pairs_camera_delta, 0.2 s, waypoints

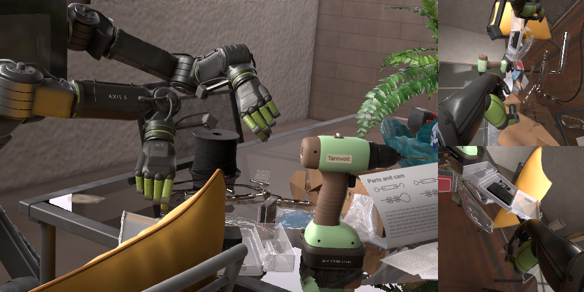R -109 129 1435, -5 98 18, 5 18 -98, 0, tips 18 37 106, 19 54 108, 6 44 63, -10 41 57, -21 40 52. L 109 -11 1588, 53 84 6, 16 -17 97, 13, tips 17 -27 106, 17 -67 107, 7 -43 74, -10 -40 66, -21 -40 59. Camera 481, 7 -97 -24

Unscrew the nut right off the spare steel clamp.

R: position x=+0 y=+2 z=-1 rotation rx=+3.3 ry=-47.9 rz=-11.1 thumb thumb_x=+1 thumb_y=+5 thumb_z=-2 index index_x=+1 index_y=-6 index_z=-3 middle middle_x=+0 middle_y=+1 middle_z=-1 ring ring_x=+0 ring_y=+2 ring_z=-1 little little_x=+0 little_y=+1 little_z=-1 | L: position x=+0 y=+0 z=+0 grip=+1 thumb thumb_x=+0 thumb_y=+1 thumb_z=+0 index index_x=+0 index_y=-1 index_z=+0 middle middle_x=+0 middle_y=+0 middle_z=-1 ring ring_x=+0 ring_y=-1 ring_z=-1 little little_x=+0 little_y=+0 little_z=-1
